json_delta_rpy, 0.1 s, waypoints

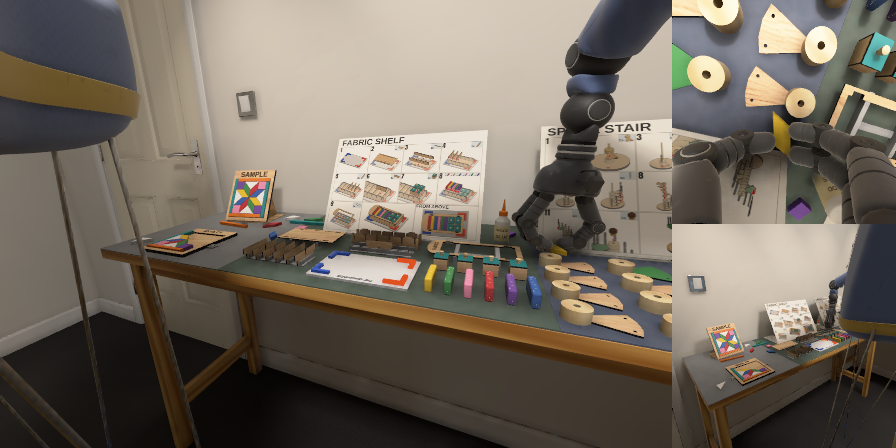R 374 -845 23, 2 10 -99, 17 98 11, 14, tips 0 -21 159, 15 14 161, -15 17 160. Camera -227 -426 254, 96 4 -26, 2 -100 -5

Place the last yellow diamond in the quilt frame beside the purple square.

{"arm": {"position": {"x": 5.0, "y": 29.8, "z": 11.2}, "rotation": {"roll": 0.1, "pitch": -0.1, "yaw": -0.6}, "grip": 0.01, "thumb": {"thumb_x": 0.0, "thumb_y": 4.7, "thumb_z": -3.1}, "index": {"index_x": 0.0, "index_y": -6.0, "index_z": -3.1}, "middle": {"middle_x": 0.0, "middle_y": -1.9, "middle_z": -1.3}}}
